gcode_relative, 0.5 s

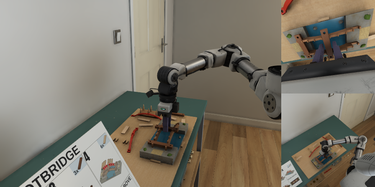R 633 -5 81, 0 0 -100, 0 -100 0, 27. Base. Camera 416 765 529, 37 -86 -35, -92 -39 -3

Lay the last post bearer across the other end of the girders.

G91 G1 X0.0 Y-1.9 Z19.1 A0.0 B0.0 C0.0 S31.8
